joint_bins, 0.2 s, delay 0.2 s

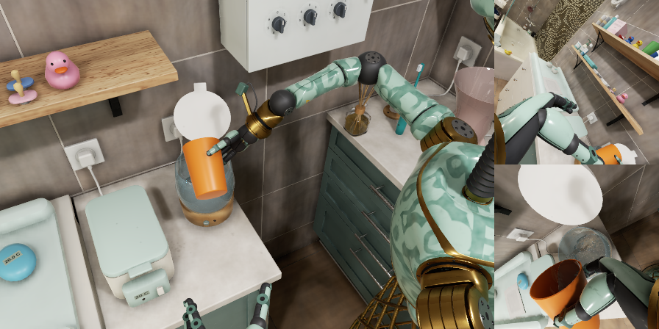R joints 110 42 65 92 89 33 -12, 547 -91 247, 58 79 -18, 22 -37 -91, 69, tips 11 0 105, 18 83 106, 4 80 106. L joints 138 113 79 120 118 51 -100, 362 282 402, 41 -91 -3, -88 -40 26, 81, tips 13 10 103, 18 -89 104, 3 -89 105. Torso joints 769. Camera 264 493 872, 23 -67 -71, -95 -31 0

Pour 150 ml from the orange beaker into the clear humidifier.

138 120 122 138 97 142 148 171 128 128 128 128 128 128 128 128 128 128 128 128 128 128 128 128 255 128 128 128 128 128 128 128 128 128 128
